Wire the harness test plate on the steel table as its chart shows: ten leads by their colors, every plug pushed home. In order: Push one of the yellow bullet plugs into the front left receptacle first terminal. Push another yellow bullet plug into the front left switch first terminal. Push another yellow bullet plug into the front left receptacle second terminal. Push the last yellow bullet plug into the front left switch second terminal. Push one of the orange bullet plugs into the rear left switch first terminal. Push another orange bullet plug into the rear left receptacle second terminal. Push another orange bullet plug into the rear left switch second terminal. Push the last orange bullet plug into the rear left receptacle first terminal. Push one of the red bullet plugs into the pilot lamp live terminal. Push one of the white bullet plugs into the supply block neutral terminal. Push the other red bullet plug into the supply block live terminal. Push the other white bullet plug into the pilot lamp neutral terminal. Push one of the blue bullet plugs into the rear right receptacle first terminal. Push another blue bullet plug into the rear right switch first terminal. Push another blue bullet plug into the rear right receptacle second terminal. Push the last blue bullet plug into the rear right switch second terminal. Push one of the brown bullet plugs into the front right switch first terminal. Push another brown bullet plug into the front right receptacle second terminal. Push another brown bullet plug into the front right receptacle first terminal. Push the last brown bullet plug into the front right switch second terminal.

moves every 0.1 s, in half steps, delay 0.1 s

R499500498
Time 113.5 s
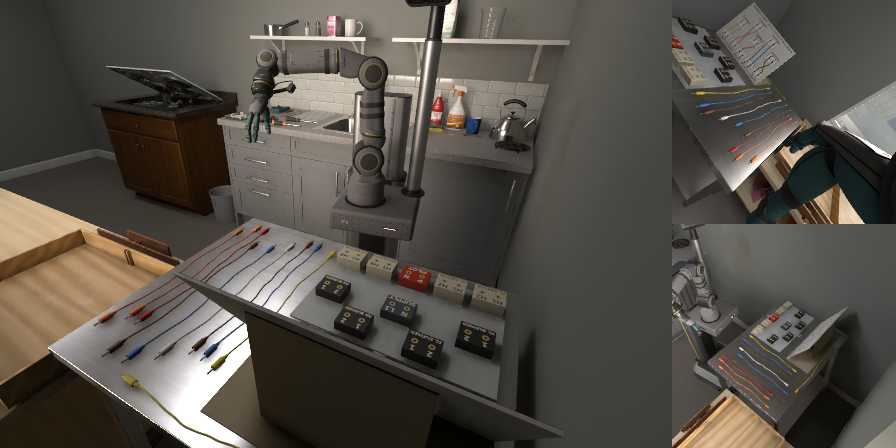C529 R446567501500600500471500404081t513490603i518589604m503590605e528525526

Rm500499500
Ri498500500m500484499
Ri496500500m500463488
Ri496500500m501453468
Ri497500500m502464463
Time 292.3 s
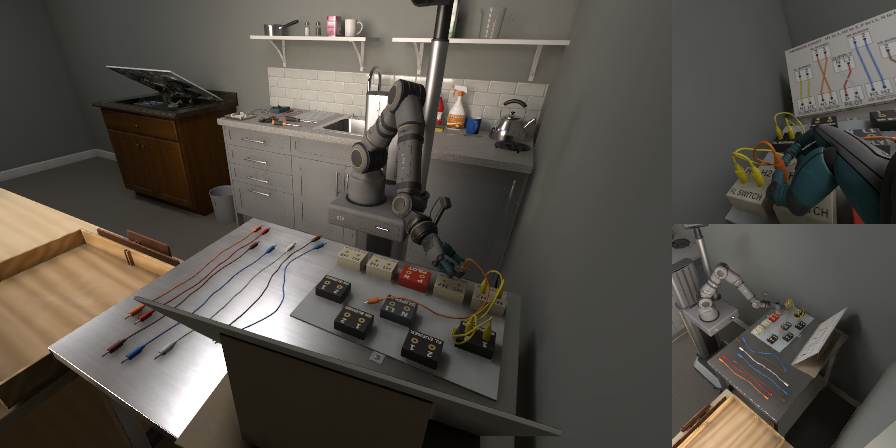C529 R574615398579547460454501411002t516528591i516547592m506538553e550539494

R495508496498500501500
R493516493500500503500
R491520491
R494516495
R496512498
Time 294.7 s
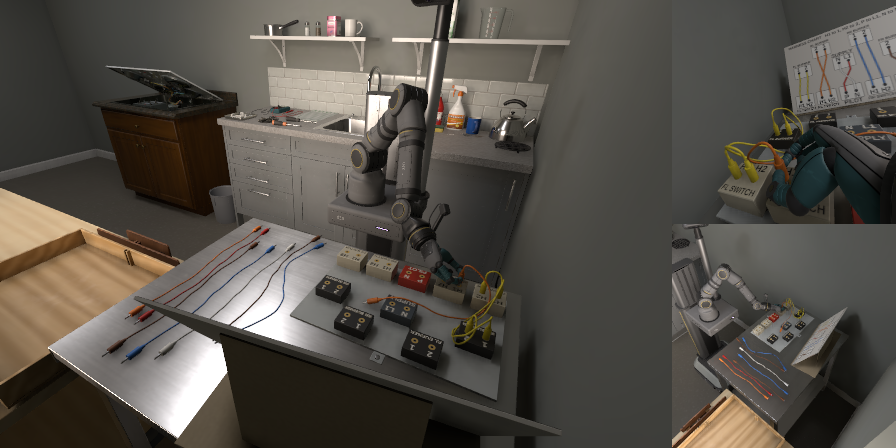C529 R573619397578548460454500411002t515528591i515547592m506538553e551541491

R497508502504500505500i504482486
R497506502507500510500
R498506501508500514500
R498502501508500514500
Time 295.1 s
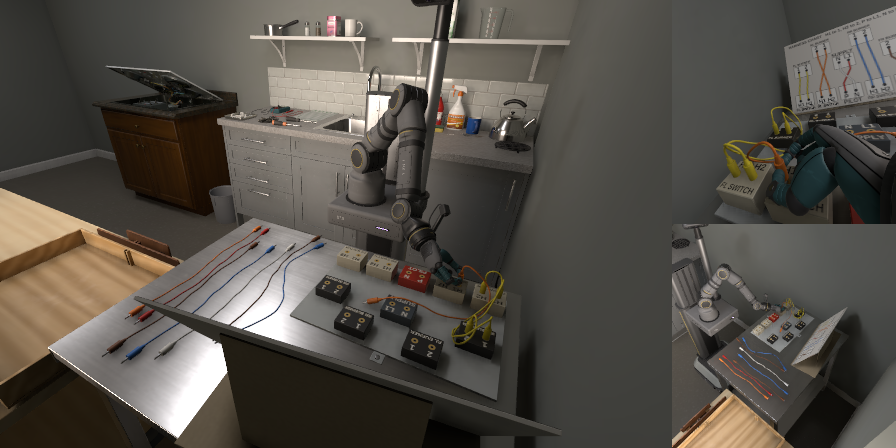C529 R573620397577551461454500411002t516528591i516547592m506538553e551541492

R497504502504500512500
R497504502499500508500
R497506502495500506500
R497508502494500505500
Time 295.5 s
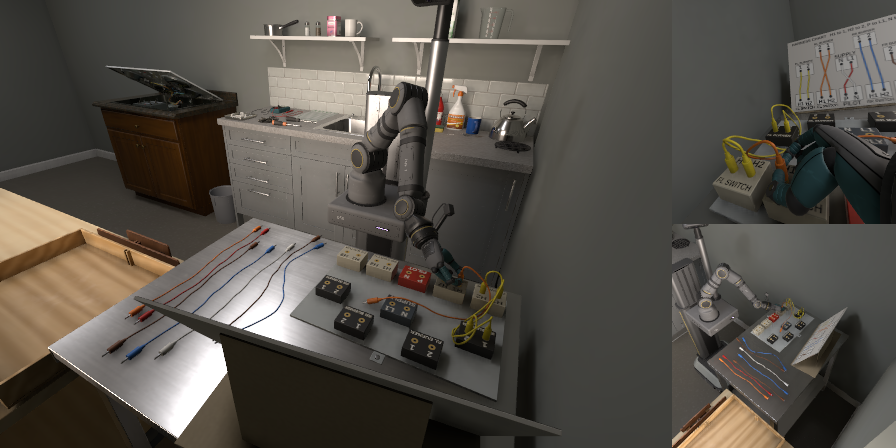C529 R573620397573556461455497411002t516528591i516547592m506538553e552540493

R497510502494500505500
R497510502494500505500
R498512501492500506500
R498512501491500504500
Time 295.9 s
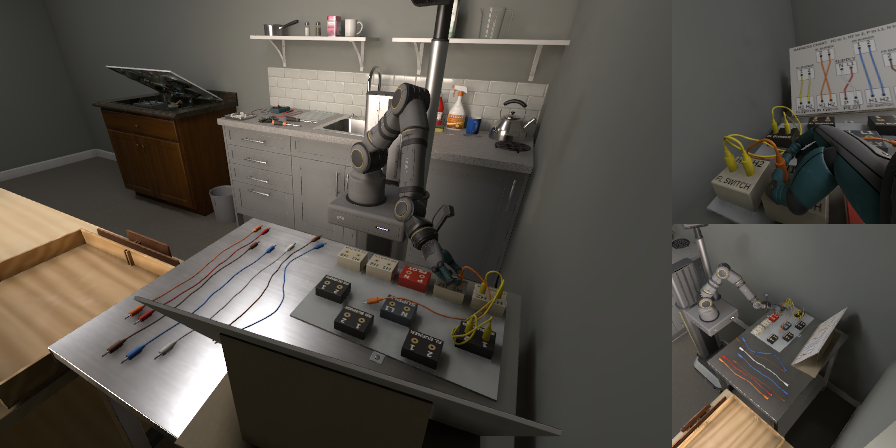C529 R573621397572556459455492411001t517528591i516547591m506538553e553541492

R498512501491500504500
R498514501492500503500
R498514501494500505500
R498516501494500505500
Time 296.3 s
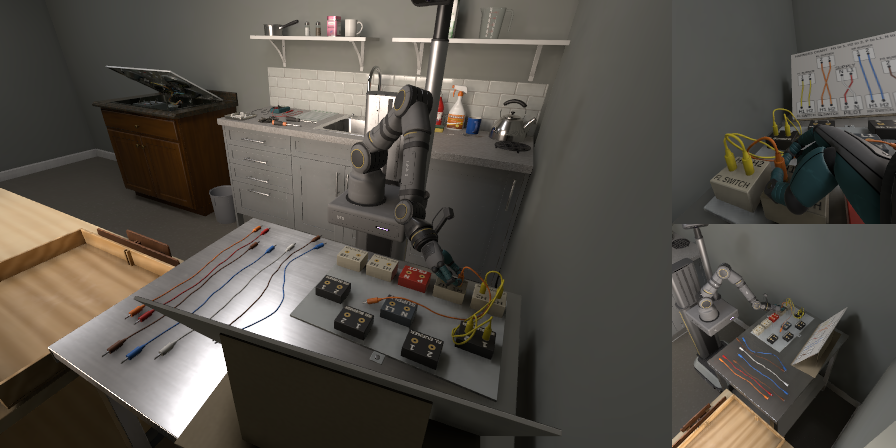C529 R573621397571555456455487412001t518529591i516547591m506538553e555543492

R500516503494500505500
R500516503494500505500
R500514503494500505500
R500514503494500505500
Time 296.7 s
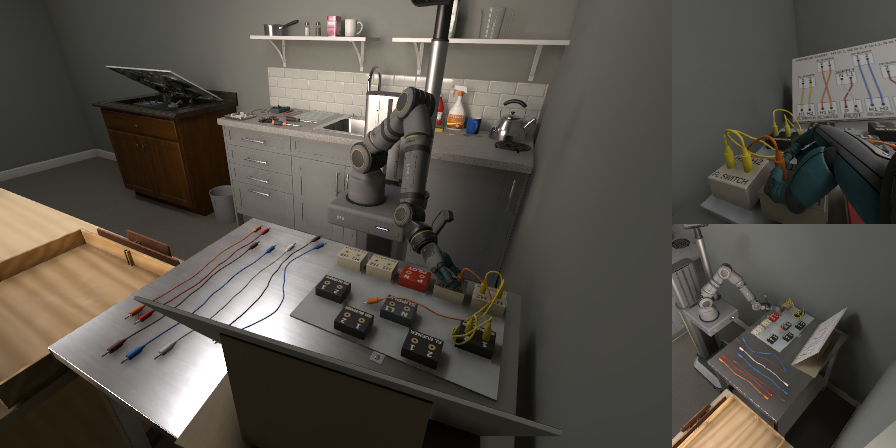C529 R573623397569555453455482412001t519529590i516547591m506538553e557544491

hold
R500516503t497518489i503482488e515512497
hold
Rt498518488i503483489
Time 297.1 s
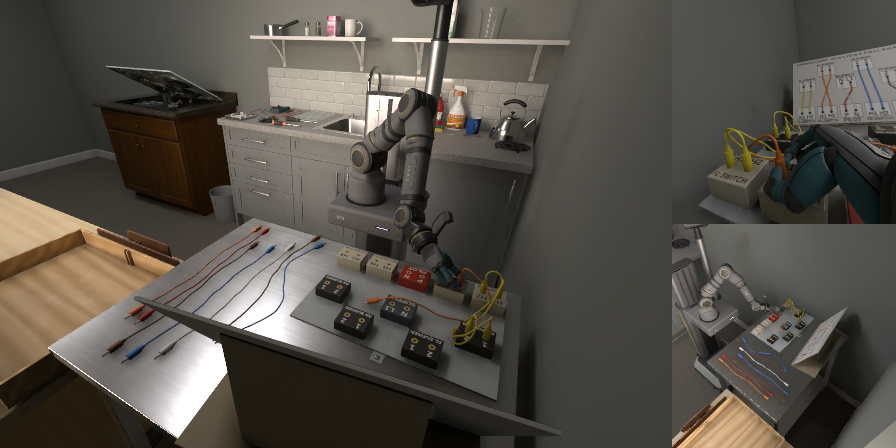C529 R573623397569554452456479413001t519529590i516547591m506538553e558545491

hold
hold
R500508503t498510495i501490495
R498502501t500499500i500499500
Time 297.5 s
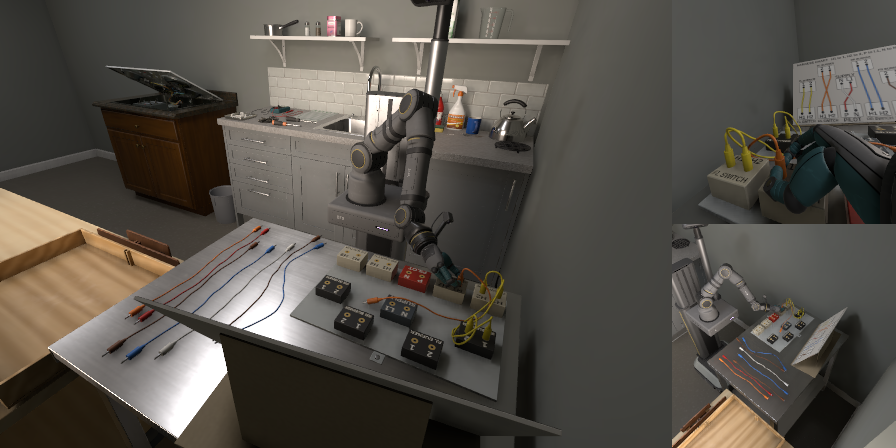C529 R573623397569555452456479413001t520529590i516548591m506538553e558545491

R498500501i501500500
Rt499497501i500501500
Rt499497500i500501499
Rt500497500i500502499
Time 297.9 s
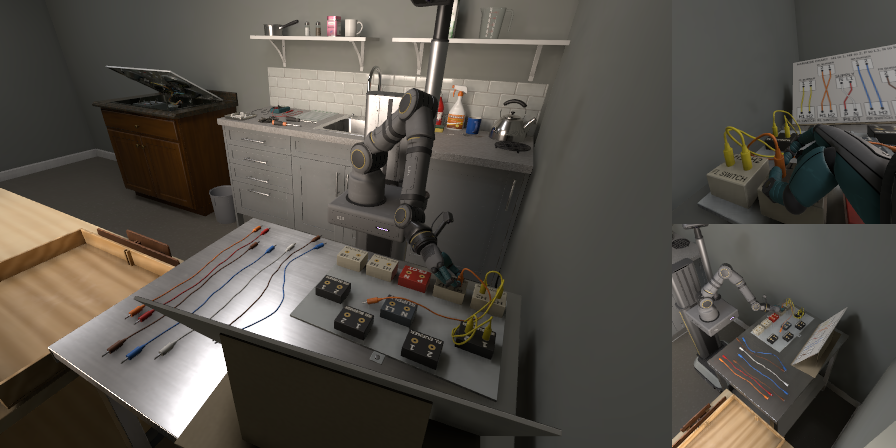C529 R573623397569555453456480413005t519526590i516550591m506538553e558544492

R498498501t498495500i499507500m500499503
Rt497496500i499508500m500500505
Rt496498500i499505501m500500505
Rm500500505
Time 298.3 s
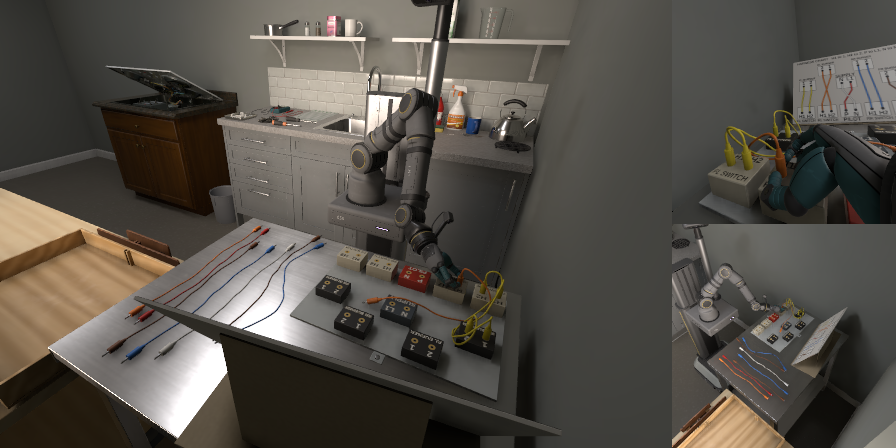C529 R573623397569555453456480413012t516523590i515557591m506537558e558544492

Rt498500500m500500504
Rm500500504
R491490504t498500500
R481474511
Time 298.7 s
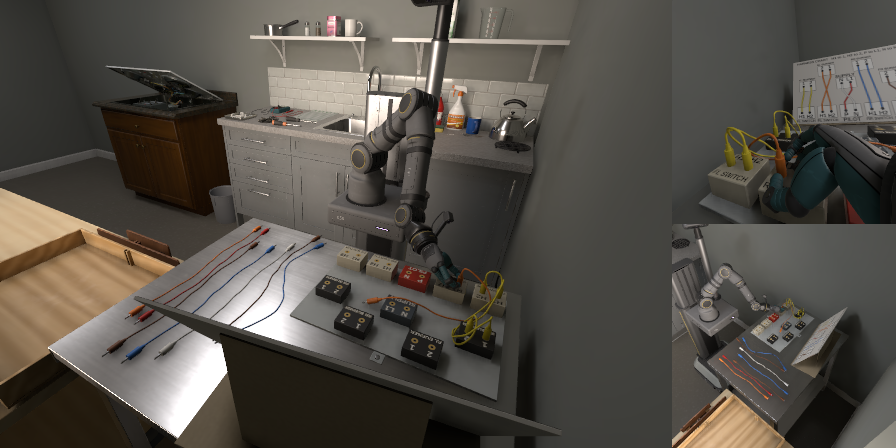C529 R573622397569555453456480413012t515523590i515557592m506537562e558544492

R468444521i500499500
R458406528
R458388528
R470392519
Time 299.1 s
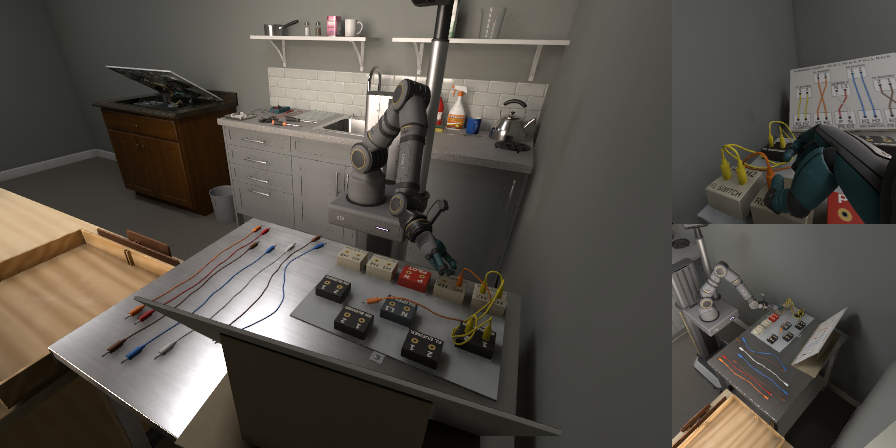C529 R568611401569555452455480413011t514523590i515556592m505537562e550536499

R484418512
R492452503
hold
hold
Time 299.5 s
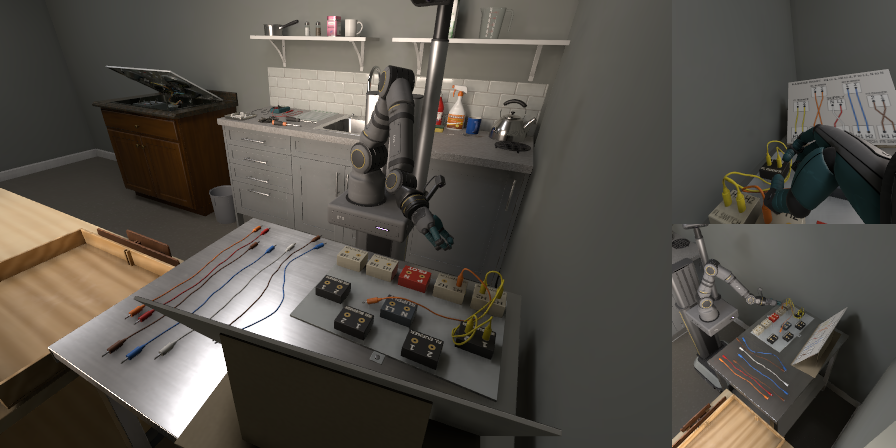C529 R566601402569555452456480413011t514523590i515556592m505537562e544531506

hold
hold
B500504500
B500517500
B500533500
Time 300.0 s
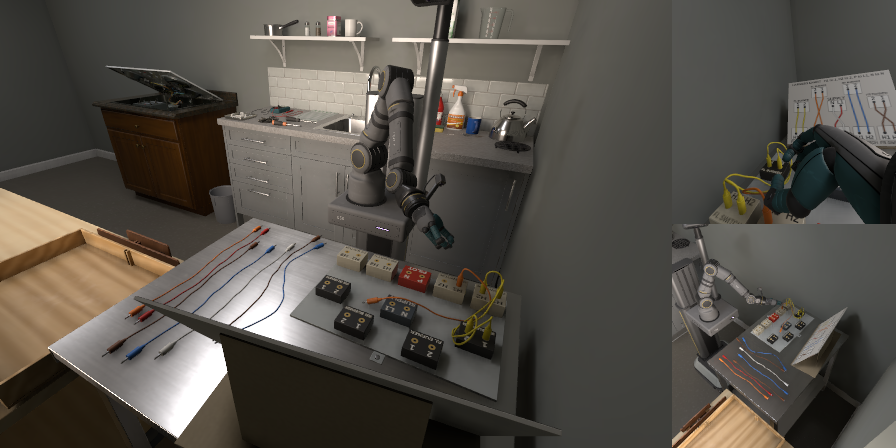C529 R568600401569555452456480413011t514523590i515556592m505537562e546531505

B499546500
B499549500
R500498500 B500542500
B500527500
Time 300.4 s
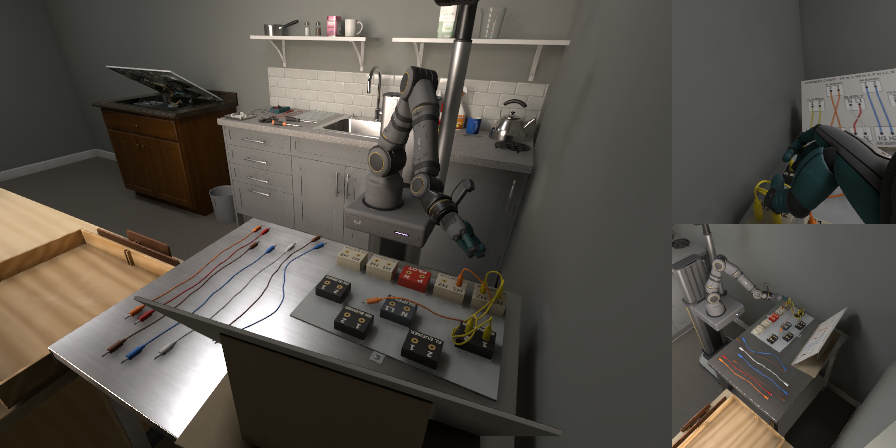C529 R586601392568555453456480413011t514523590i515556592m505537562e562531497

hold
hold
hold
hold
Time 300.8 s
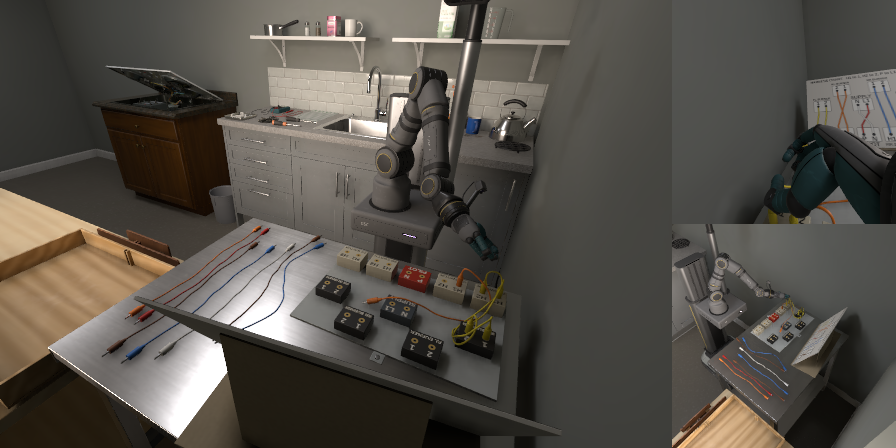C529 R586600392569555452456480413011t514523590i515556592m505537562e564530496

hold
hold
hold
R494492502
R491484504503502500500
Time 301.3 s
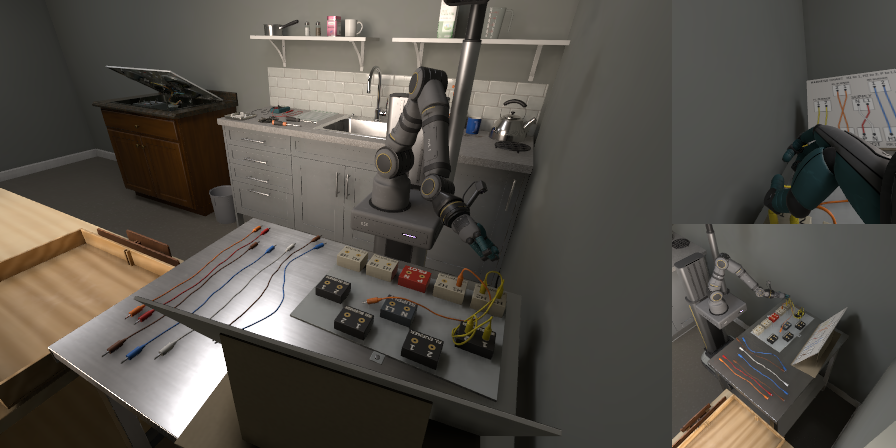C529 R586600392569555452456480413011t514523590i515556592m505537562e564530496

R477474512508506501500
R464468521514510502500
R443472534521516505500
R424480545526520506500
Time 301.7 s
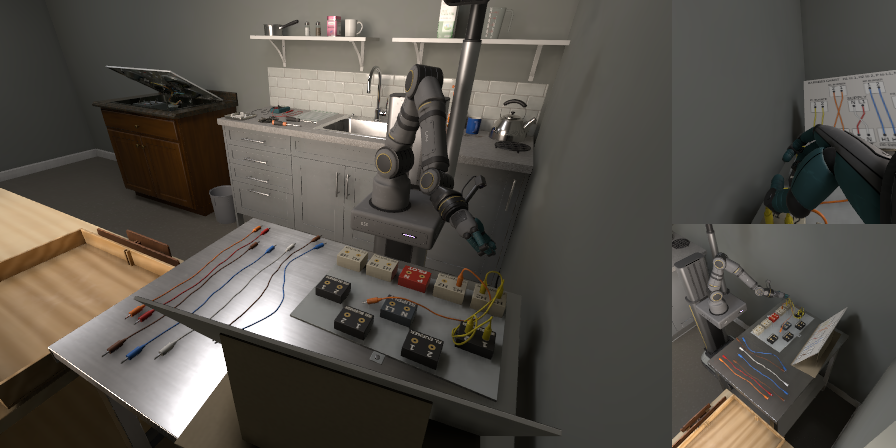C529 R581596394566559453452484414011t514523590i515556592m505537562e558528502

R402490559536526509500
R380494569544532510500
R358496583553538511500
R340496593561542513500
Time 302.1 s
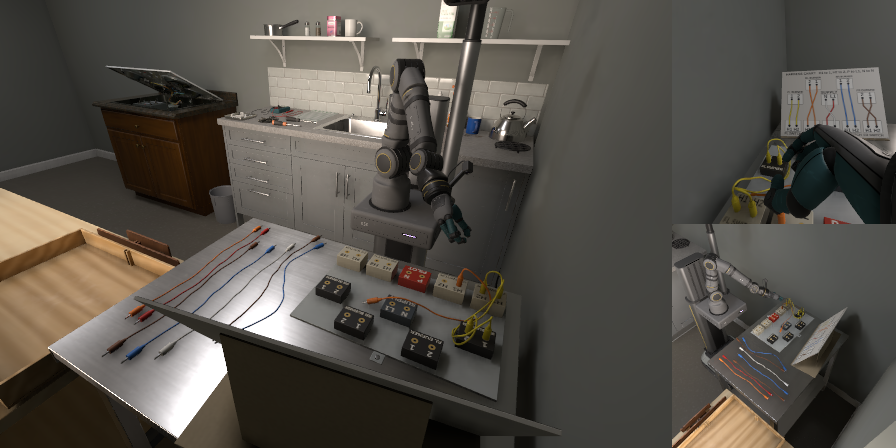C529 R564595404555571457439500421011t514523590i515556592m506537562e547525515

R324496605568548515500
R310496610573552516500
R302496615576554517500
R298496616576554517500
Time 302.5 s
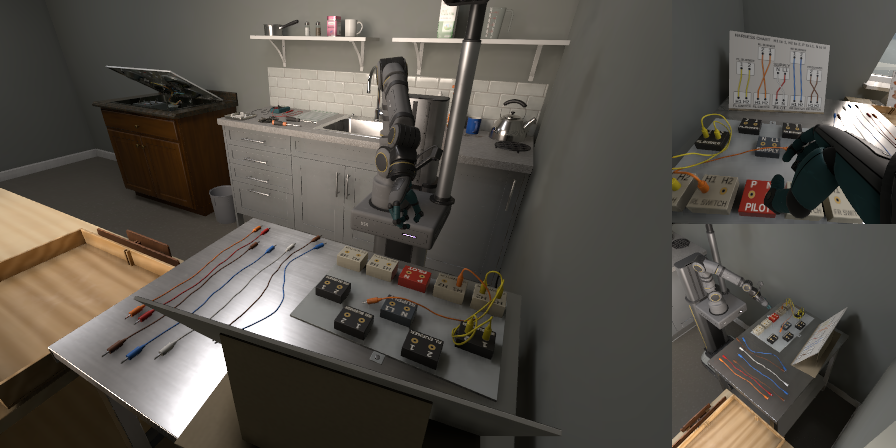C529 R534595422539589474419519444011t514523590i515556592m506537562e542526525

R297496615576556517500
R297498615577556518500
R295498613577556518500
R297500612577554518500
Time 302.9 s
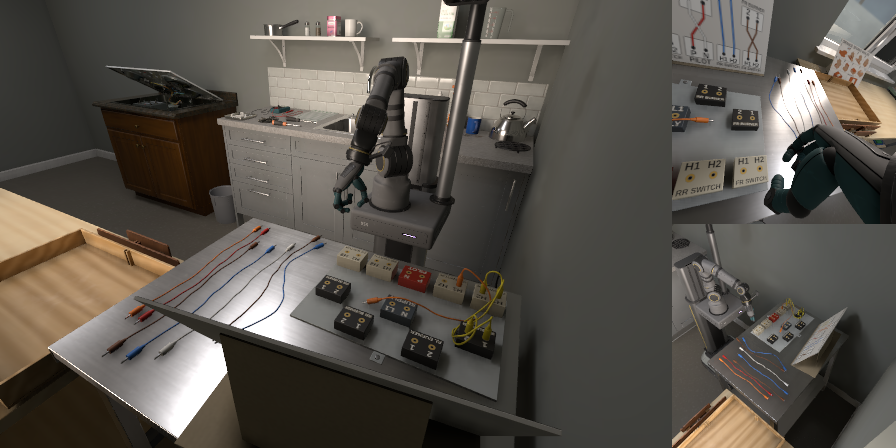C529 R502595441527596503406527481011t514523590i515556592m506537562e545525516

R300500609574554518500e509534331
R308502606572552517500
R323502596566546516500
R339506589561542516500
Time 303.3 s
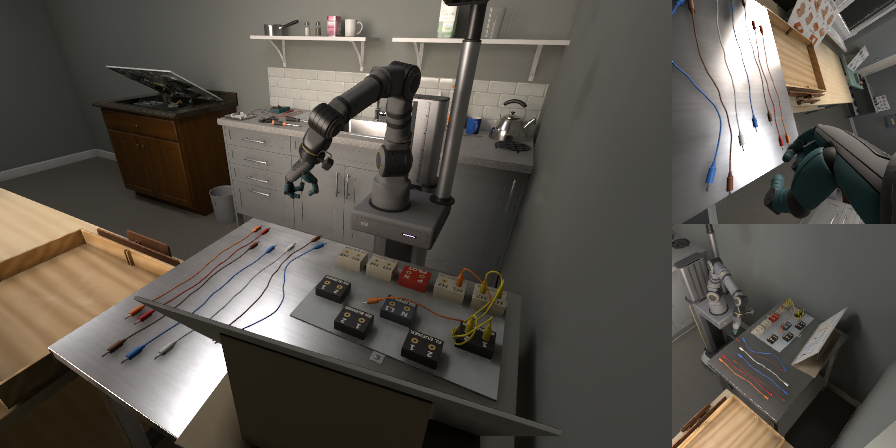C529 R471595459525591533404519519011t514523590i515556592m506537562e544532490

R360522576551536513500
R382542565543530511500
R404574552534522510500
R425600539527516507500
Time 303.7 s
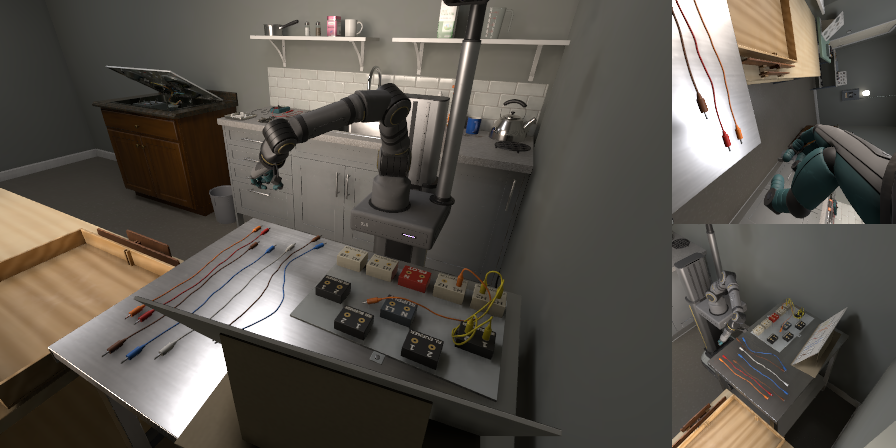C529 R451600470528582551408506540011t514523590i515556592m506537562e532546474

R448616527519512506500
R467616516
R484594509
R494568505501500502500
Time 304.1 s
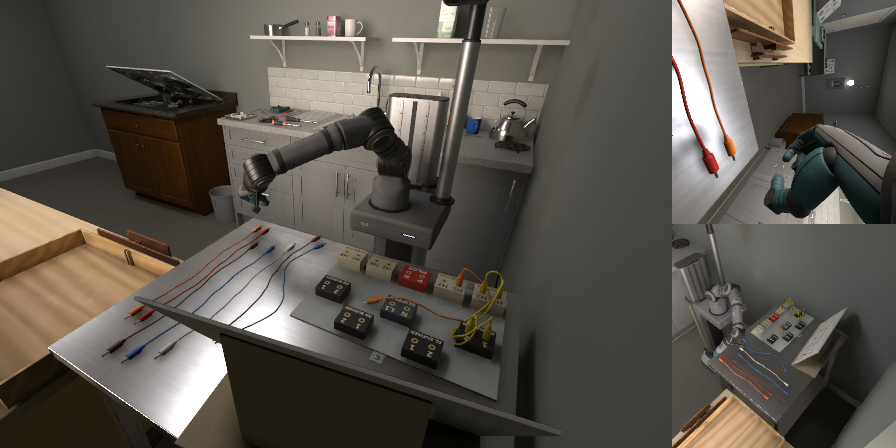C529 R445615474529578556411501545011t514523590i515556592m505537562e525557468

R498538501
hold
hold
R500500500500500500500
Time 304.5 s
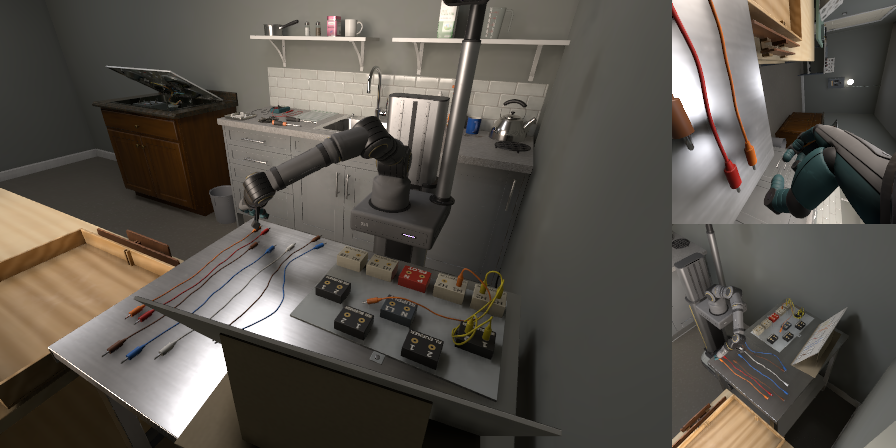C529 R444622474528578556411500545011t514523590i515556592m506537562e524559467

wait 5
R493508490
R488518479
R479532464
R473544455
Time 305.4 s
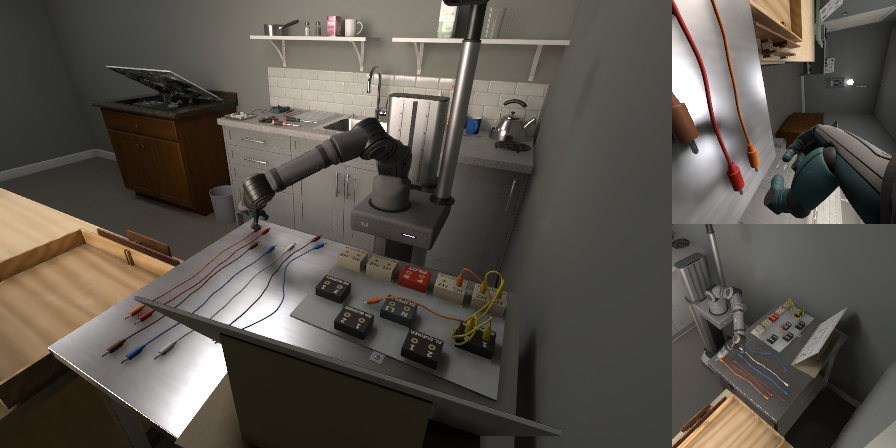C529 R443624472528578556411500545011t514523590i515556592m506537562e522562466

R477548465
R488548484
R501532504
R510518520t501502500i500497500
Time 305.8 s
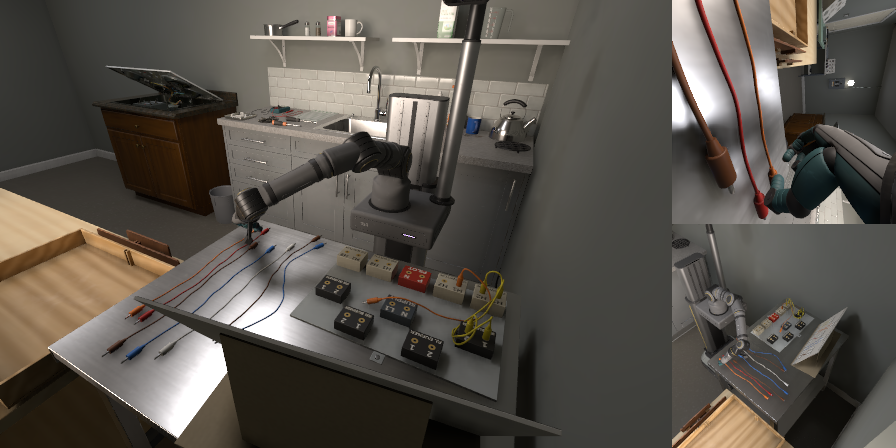C529 R440632467529578556411500545011t514523590i515556592m506537562e518570465

R513506528i500498499
R512500531t501507498i501493497m500500498
R504500526t501512495i502489495m500500497
R496502518501500502500t501512495i502489495
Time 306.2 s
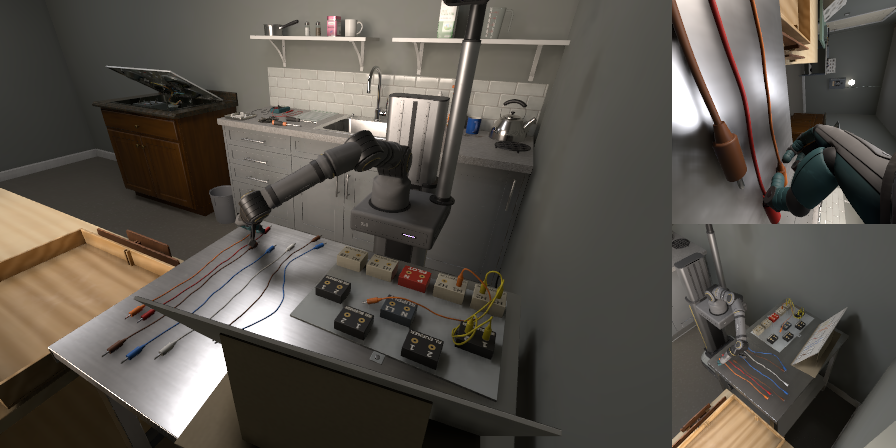C529 R442632472528578556411500545002t515529589i516550589m506537561e520566465

R491504511t501509496m500500497
R492506506t501507497i501494497
Rt502509496i501492496m500500497
R497506502t502510495i501491495
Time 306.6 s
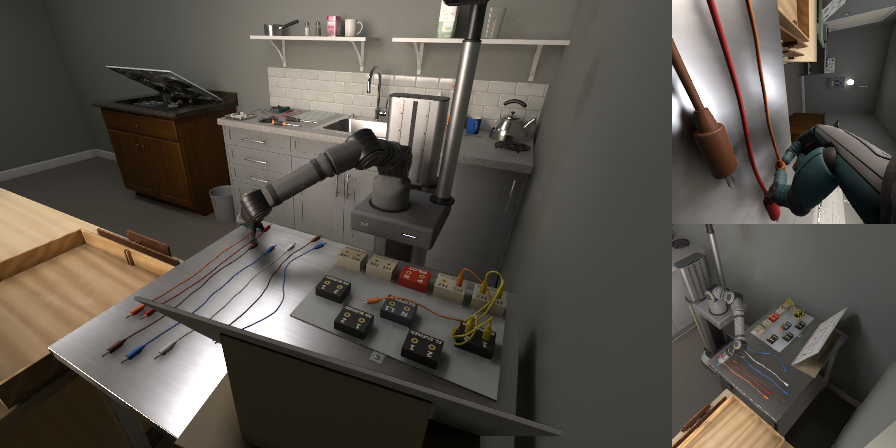C529 R441633473528578556411499545002t514529589i515550589m506537558e520567466

Rt503511494m500500497
Rt503514494i502488495
Rm500500498
Rm500500498
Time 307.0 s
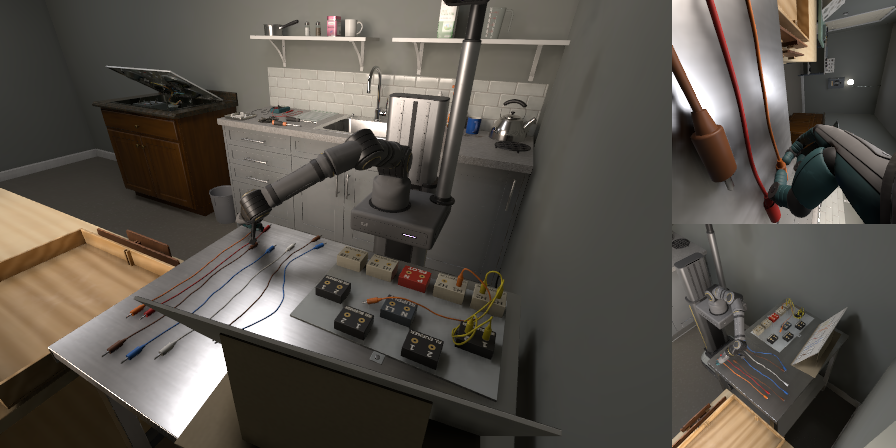C529 R441632473528578556411499545001t514530589i518549591m506537555e520567466

hold
hold
hold
hold
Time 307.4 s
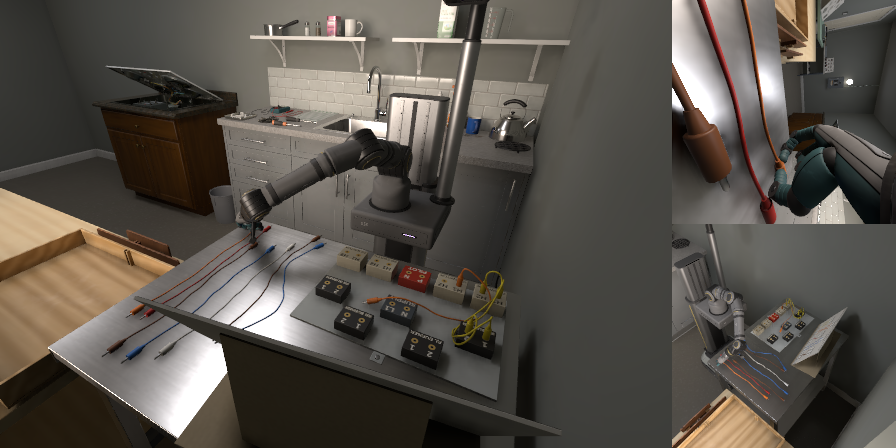C529 R441632473528578556411499545001t514529590i520548591m506537553e520567466

Rt504513493i498488493m500501499
hold
R500498500
R500480500
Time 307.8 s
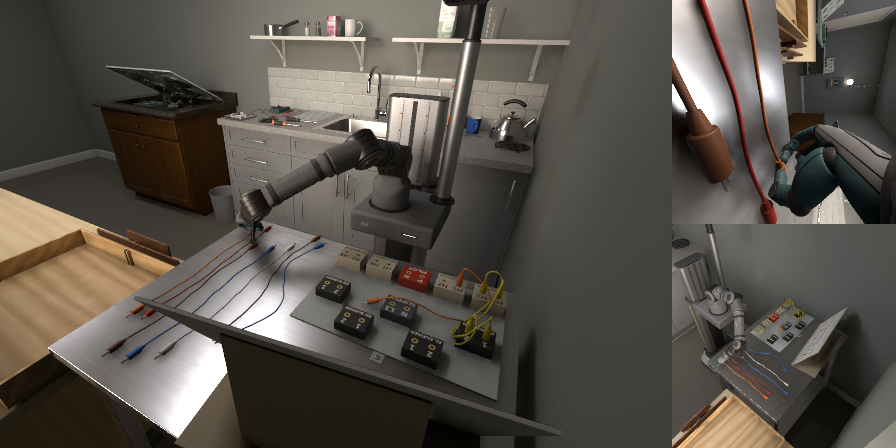C529 R441632473528578556411499545002t513529590i517549591m506538552e520567466

R500444500
R498400501i501488492
R498350501t503509495i500493495
R498308501496500501500t502506497i500496497
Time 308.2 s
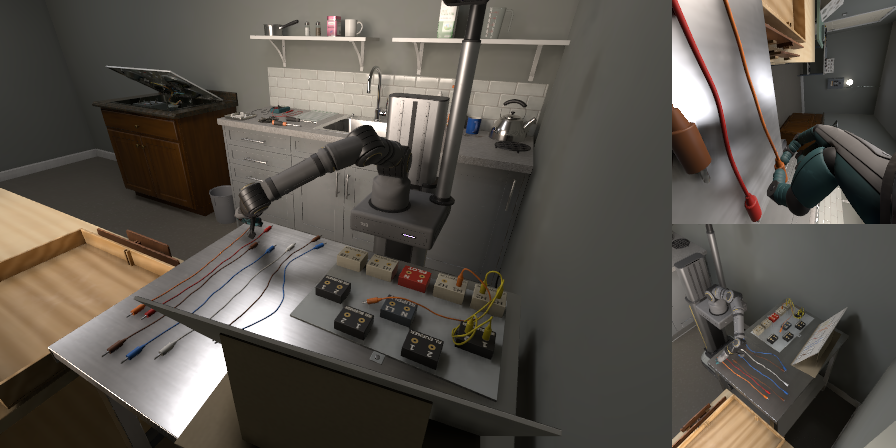C529 R441620473528578556411499545002t516529590i515549591m506538552e521561468

R498278501486500505500t501508496i501495497
R500264503473498510500t501510495i501493496
R495278496453496517500t501511494i502491495
R491306484433494524500t501512493i502490494
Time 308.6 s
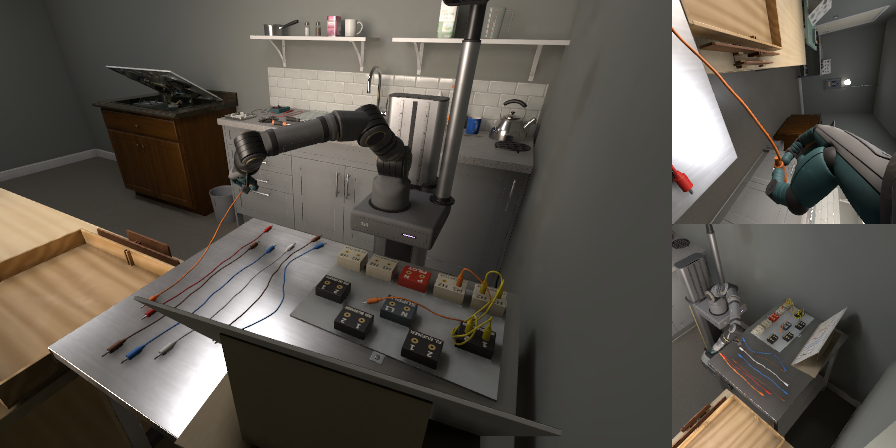C529 R440589473525583549410501544002t516529590i515549590m506538552e524548477

R478352459411490530500t501514492i502488493
R466396433394488537500t501513492
R451432402384488541500i502489494
R440458376378488543500t501514492i502488493
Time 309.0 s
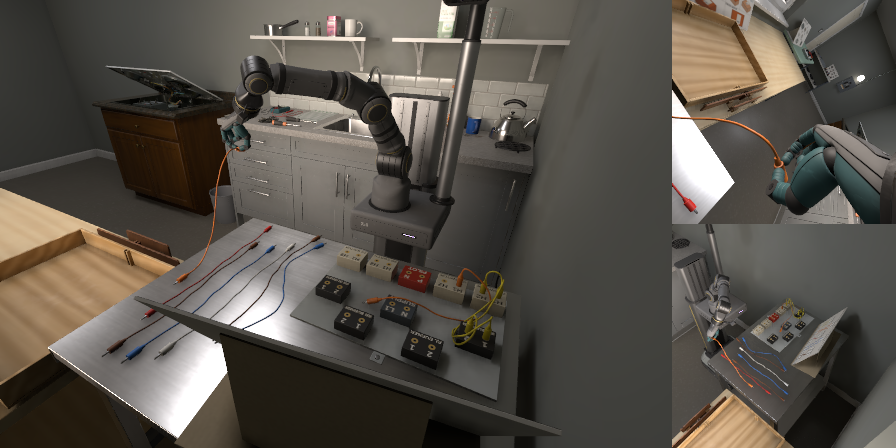C529 R436566465508600505407506537002t516529590i515549591m506538552e527537489

R433468363378488543500
R433470363378488543500t501515491i502486492
R443466383390490540500
R455464410404492535500
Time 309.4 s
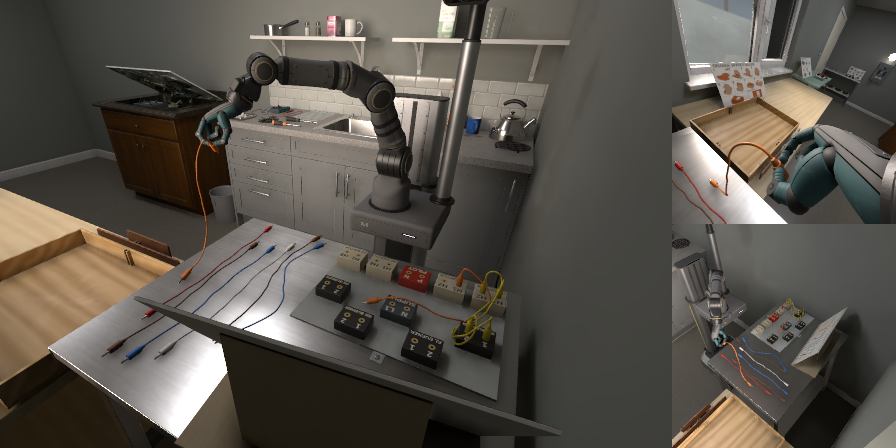C529 R426560441489581443404505526001t515530590i517549591m506538552e528534495

R468458442428494527500t501511495i502491495
R479448468450496519500i502491496
R491434484471494511500t499499503i500501504m500499510
R499448491t499502502i500499502
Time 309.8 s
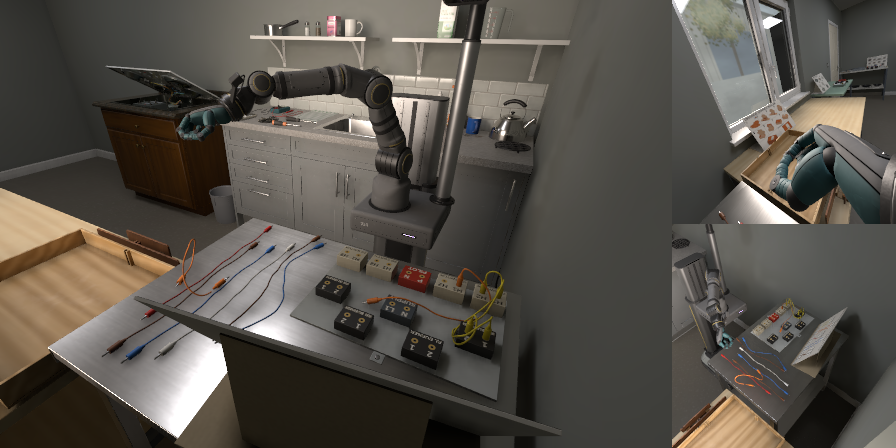C529 R421551431482551416402501521000t516535589i516543589m506538553e526533498

R501468494t500504498i501497499m500499507
Rt501511493i502490493m500500499
Rt502513492i502488492
Rt501508495i501492495
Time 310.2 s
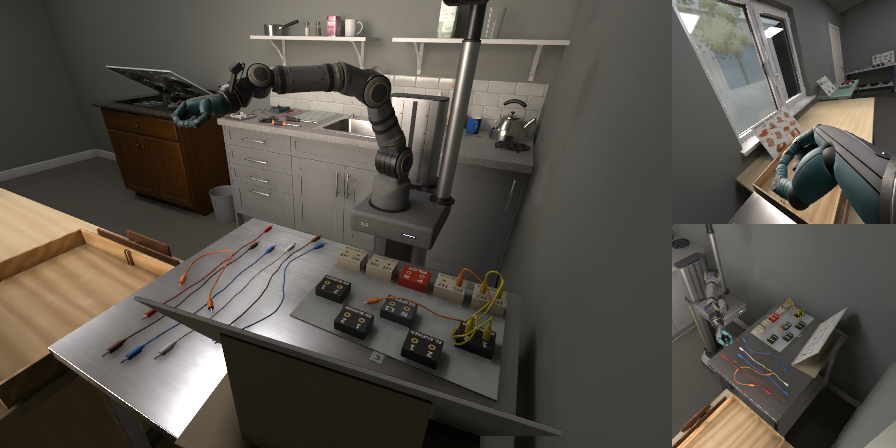C529 R421546430483547414402500519000t515536590i516543591m506537560e526533499

Rt501503498i501497499m500500497
Rt500500499i500499500
Ri499500500m500500497
hold
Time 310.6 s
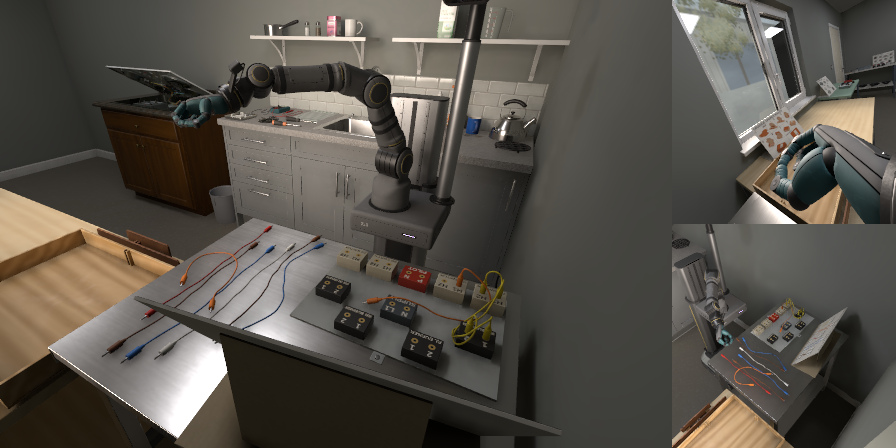C529 R421546430483547414402500519000t515534590i517543591m506537557e526533499

Rm499500500
Rm500500501
Rm500500501 B508500500
B523501500
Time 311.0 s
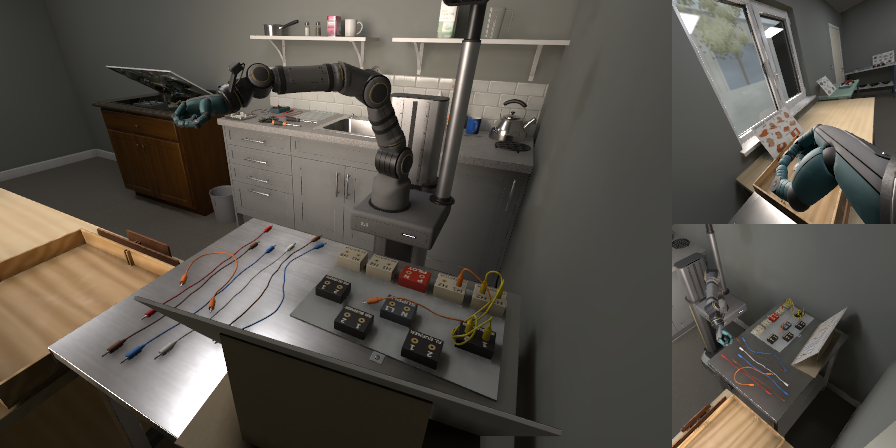C529 R421546430483547414402500519000t514534590i516544591m505537556e526533498

Rm500500501 B539502501
B545503501
B542502501
B529501500
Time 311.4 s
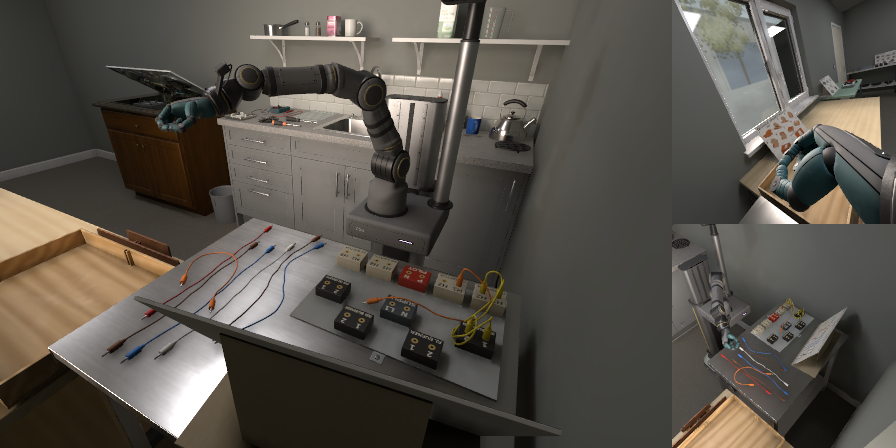C529 R415546415483548414402500519000t514534590i516544591m506537557e519533483

Rt500502499i500498499
hold
hold
hold
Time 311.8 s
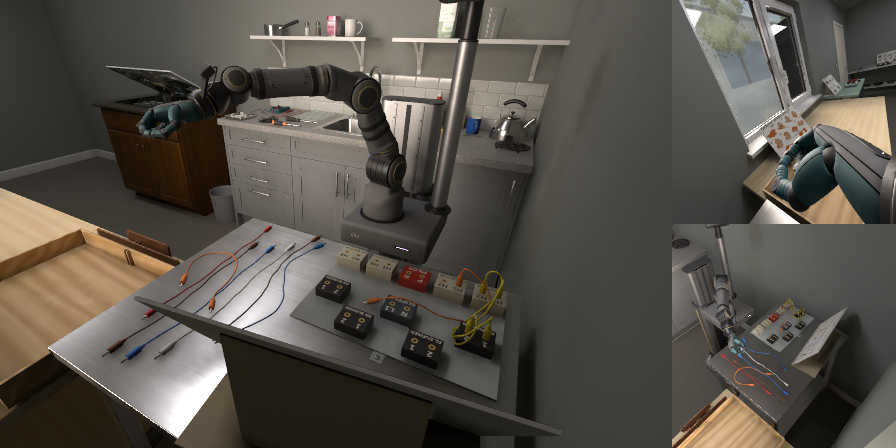C529 R413545412483547413402500519000t514534590i516544591m506537557e518533480

hold
hold
hold
R498510501503498500500
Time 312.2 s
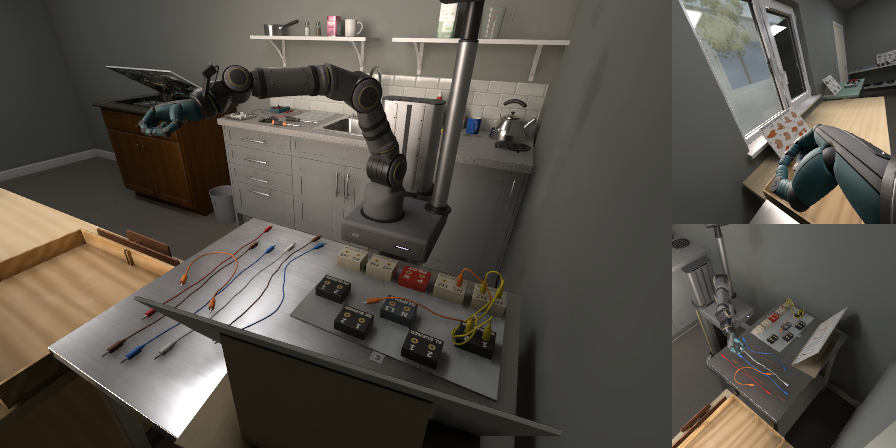C529 R413546412483547414402500519000t514534590i516544591m506537557e518533480

R500522503506498501500t500497500i499503500m500500502
R497548507512494499500t500491502i499509500m500501503
R494574509519490499500t500488501i498512500m500501503
R492608513528486497500i499509500m500500502
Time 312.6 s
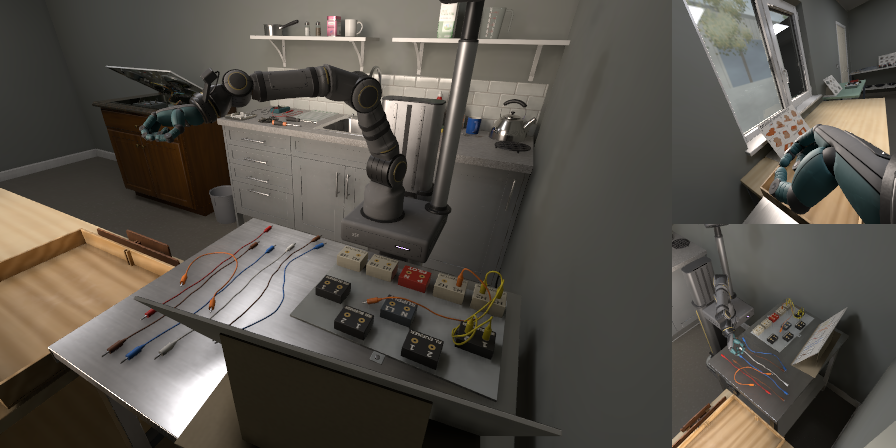C529 R412552413485552416401499517004t514528591i515552591m506537560e517533481

R492634516534482500500t500495500m500500502
R491658519540480498500m500499502
R491670521543478498500
R491678521546478499500
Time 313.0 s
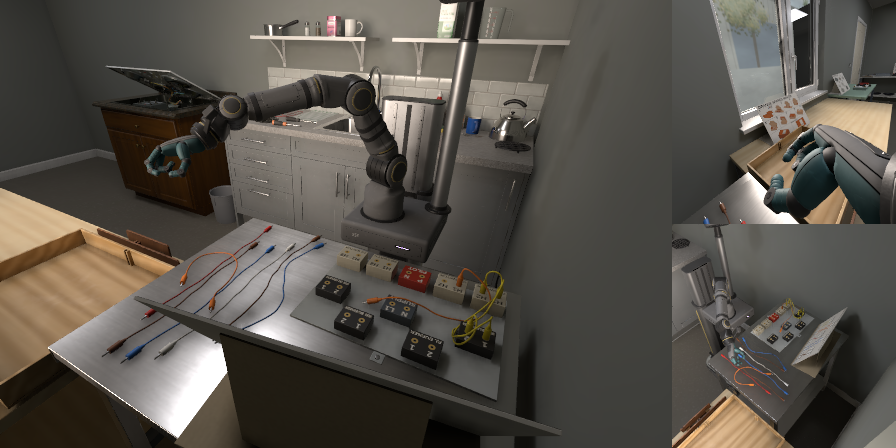C529 R411579416495570429400497504011t514523591i514556591m506536562e512536480

R491680521546478499500
R491676521543478498500
R492666520540480498500
R493644517536482499500
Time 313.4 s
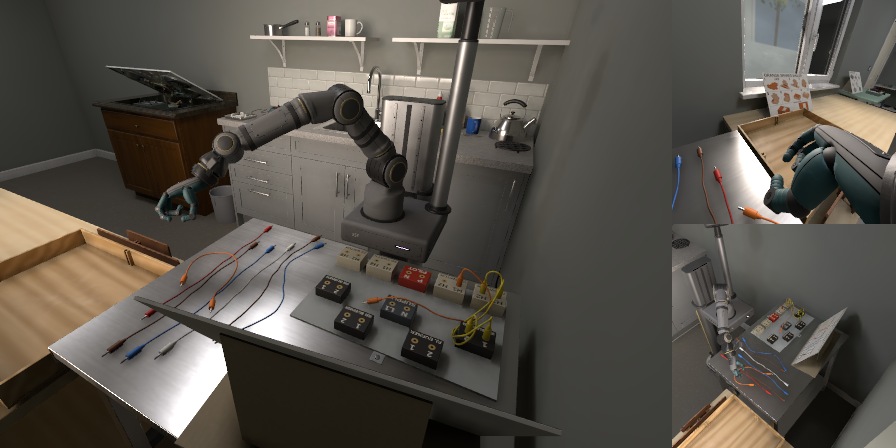C529 R410607420503585447400498492011t514523591i514556591m506536562e504543477

R495618514532484499500
R497586510523488501500
R497556507514492499500
R498530504
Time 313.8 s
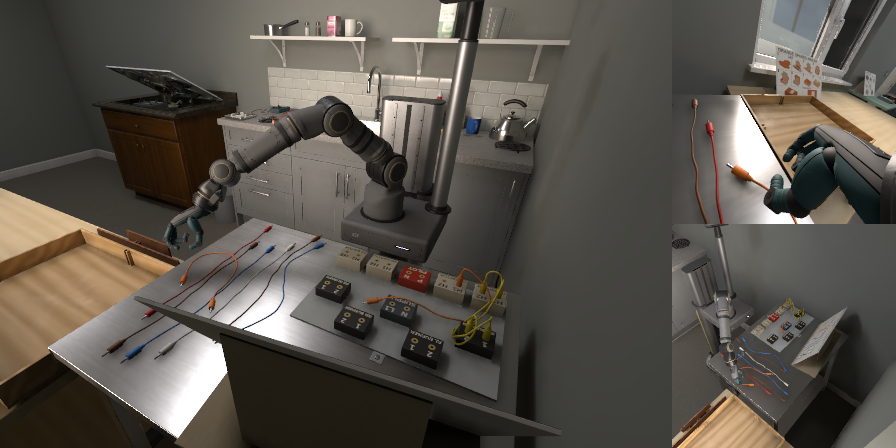C529 R409621422506591458401500485011t514523591i514556591m506536562e499548475

hold
R500504500
hold
hold
hold
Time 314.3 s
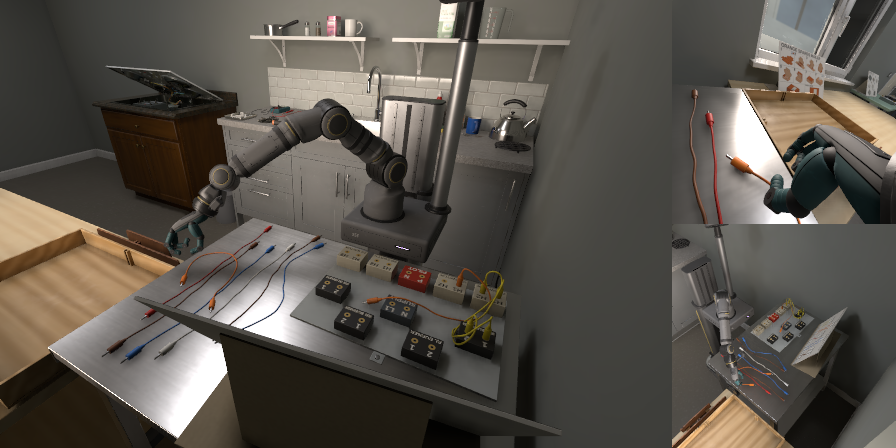C529 R409623422506591459401500485011t514523591i514556591m506536562e498549474

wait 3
R502504489501502502500
R504512475
R506522454503504500500
R507530438502506499500
R508538435500506500500
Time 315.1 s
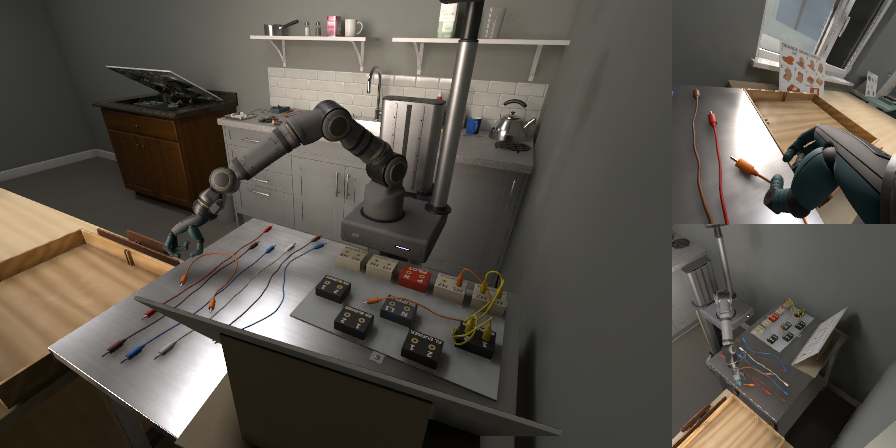C529 R410625418506591460401500486011t514523591i514556591m506536562e499552470

R509542444
R506540464
R502534482500502500500t500503499i500498500
R501524494t500505499i500495500
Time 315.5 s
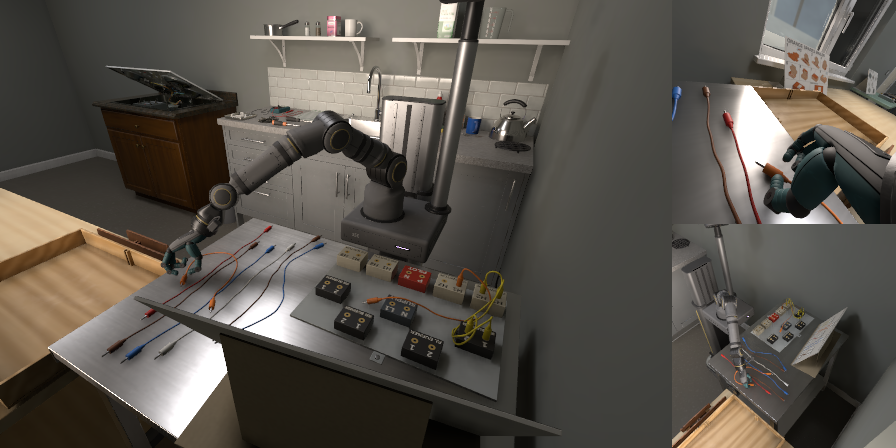C529 R411632409504591460401500489011t514523591i514556591m506536562e499557465

R500518500t500505500
Ri500495500
Ri500495500
Rt500501500i500495500
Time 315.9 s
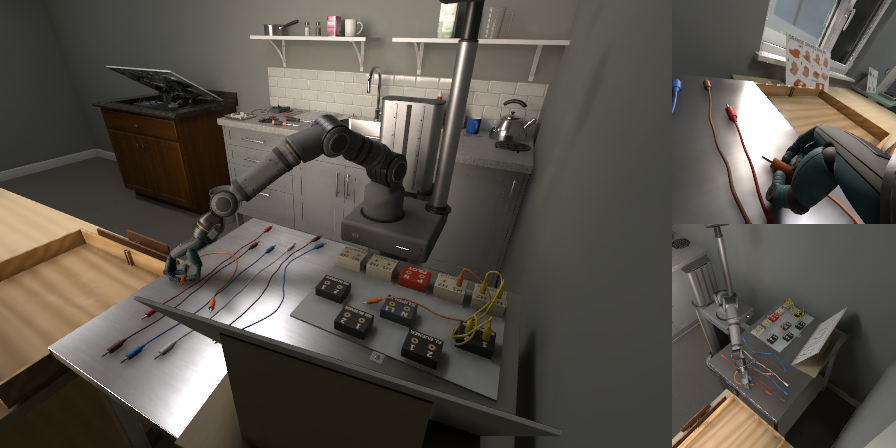C529 R411634409504591460401500489003t515527590i515550592m506536562e498558464

Rt500497500i500499500
Rt500503498i501495497m500500499
Rt501510495i502491494m500500497
Rt502514493i503488492
